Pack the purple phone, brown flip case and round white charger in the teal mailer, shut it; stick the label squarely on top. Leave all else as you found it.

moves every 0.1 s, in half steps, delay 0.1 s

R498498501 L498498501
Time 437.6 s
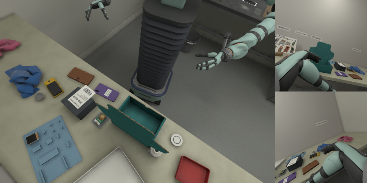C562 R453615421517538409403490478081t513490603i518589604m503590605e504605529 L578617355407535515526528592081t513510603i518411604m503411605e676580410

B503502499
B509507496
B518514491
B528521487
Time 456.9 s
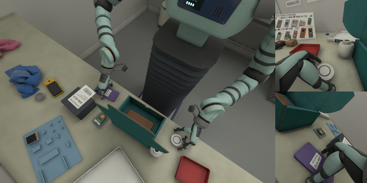C562 R468659332504600499454500411054t513494604i513585605m505536562e463598425 L555658272436576495493500600048t513502604i513419606m506464562e643619339

Ri500499500
R501498502t499504500i500498500 L501496502t500497500i500502500
Rt499509500i500493500 Lt500491500i500507500
Rt499513500i500487500 Lt500488500i500511500
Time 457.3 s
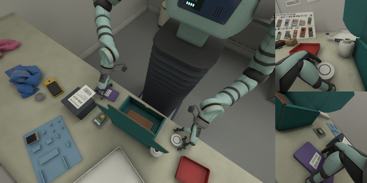C562 R468659332504600498454500411052t513495604i513584605m505536562e462598425 L555658272436576495493500600046t513500604i513420606m506464562e643619339

Rt500509501i500489501 Lt500489500i500510500
Rt500507501m500500499 Lt500496500i500503500
Rt501513500i501487500m500500497 Lt499500500
Rt501517499i501483500 Lt500495500i500506500m500500499
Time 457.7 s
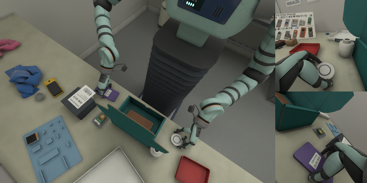C562 R468658332504600498454500411040t512503605i513576605m505536562e462598425 L555658272436576495493500600033t513492605i513428606m506464562e643619339

Rm500500497 Lt500489499i500512499m500500497
Rm500500497 Lt501486499i501514499
Lt501485498i501514498m500500497
R501500502t501514499m500500497 L500494500t501484498i502515498m500500497
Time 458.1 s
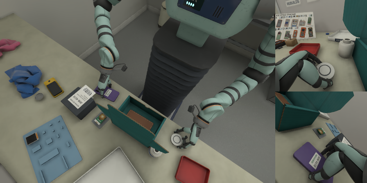C562 R468658332503600498454500411038t513505605i513575606m505536557e462598425 L555658272436576495493500600031t513491604i513430606m506463559e643619339

R505494504 L500480500i501515498
R508484509 L500464500m500500497e508494490
R511470509m500500498 L501452502
R514462510 L501446502
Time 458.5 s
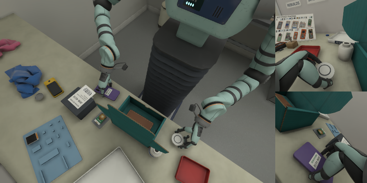C562 R469655333504600498454500411038t513505605i513575606m505536555e462597426 L555652272436577495493500600031t513491604i513430605m506463556e644618338

R514454510 L503454501m500500498
R510448508m500501499 L503466501
R508454504 L501480502
R504466502 Lt500485498m500499499
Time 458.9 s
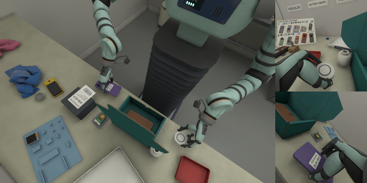C562 R471646335504600498454500411038t513505605i513575606m505537553e460594428 L555644272436577495493500600031t513491604i512430605m506463554e645618338

R503480501
hold
hold
hold
R526480468499502496500
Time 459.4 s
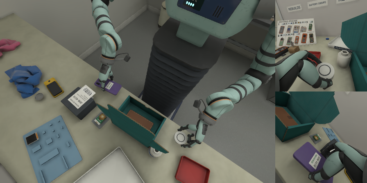C562 R472644335504600499454500411038t513505605i513575606m505537553e459593427 L555644272436577495493500600032t512491604i512430605m506462553e645618338

R551464436498504489500
R561458430498504487500
R564454430500504490500e512518414
R564448435501504494500e515512408 L503496501
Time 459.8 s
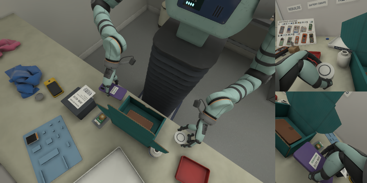C562 R482637322511599498452503412038t513505605i513575606m505537553e462599410 L555645272436577495492500600032t512491604i512430605m506462553e645618338

R565444439501502497500
R567440445500502500500
R566436448501502504500
R564430452499502513500
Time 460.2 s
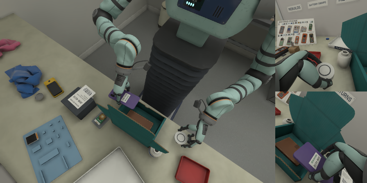C562 R497625308512599498450505413038t513505605i513575606m505537553e468600390 L555644272436577495492500600032t512491604i512430605m506462553e645618338

R559438458498502518500
R536500475499502513500
R512566492e508510504
R506592491e503510512
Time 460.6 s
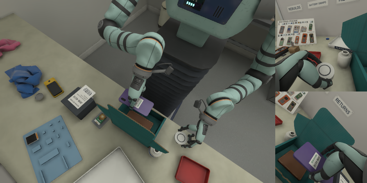C562 R507621300502600498449500414038t513505605i513575606m505537553e474600379 L556644272436576495493500600032t512491604i512430605m506462553e645618338

R512594478e513510498
R518588466e523508484
R521580464e528506477
R513568477e522504485
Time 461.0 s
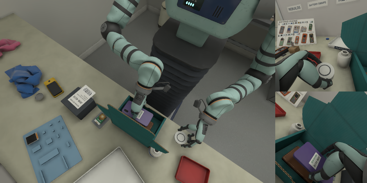C562 R510641294502600498449500414038t513505605i513575606m505537553e479602376 L555644272436577495492500600032t512491604i512430605m506462553e645618338

R502556492e512506497
R498542501e506506501
R498530504t500511500i501489500
R498512504t500504500i500496500
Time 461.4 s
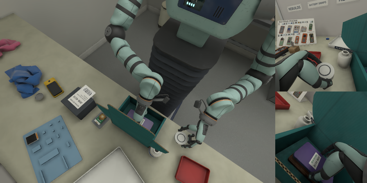C562 R511652292502600498449500414038t513505605i513575606m505537553e481603376 L556644272436576495493500600032t512491604i512430605m506462553e645618338

Rt500499500i500501500
Rt500499500i500501500
Rt500498500i500502500
Rt500498500i500502500
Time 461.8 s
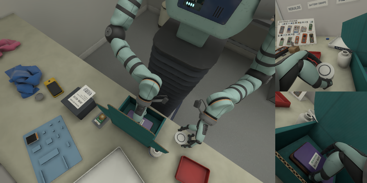C562 R511654292503600498449500414041t513503605i513577606m505537553e481603376 L555644272436576495493500600032t512491604i512430605m506462553e645618338

Rt500493500i500506500m500500501
Rm500499505
Rm500499506
Rt500498500m500499506
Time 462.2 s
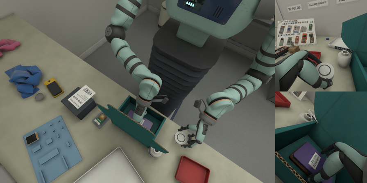C562 R511654292503600498449500414050t513497605i513583605m505537556e481603376 L555644272436576495493500600032t512491604i512430605m506462553e645618338

Rm500500504
Rm500500503
hold
hold
